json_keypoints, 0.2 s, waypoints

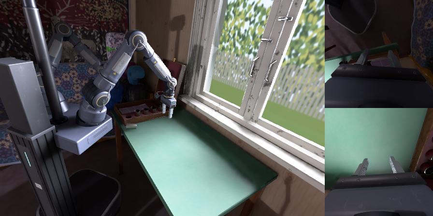R 369 -495 150, 0 0 -100, 58 81 0, 64. L 376 11 151, 0 0 -100, 85 52 0, 55. Base. Camera -545 -783 669, 84 30 -45, 36 -93 6
{"right": {"points": [369.3, -495.3, 269.8, 344.3, -529.6, 149.9, 393.3, -461.0, 149.7]}, "left": {"points": [376.4, 10.9, 270.7, 408.2, 30.9, 150.6, 344.0, -8.5, 150.7]}, "base": [0.0, 0.0, 0.000]}

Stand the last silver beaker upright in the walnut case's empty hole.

{"right": {"points": [366.2, -495.1, 271.1, 341.7, -529.8, 151.3, 390.2, -460.9, 151.0]}, "left": {"points": [373.3, 11.0, 271.9, 405.4, 30.9, 151.9, 341.3, -8.6, 151.8]}, "base": [-28.0, 0.0, 0.000]}
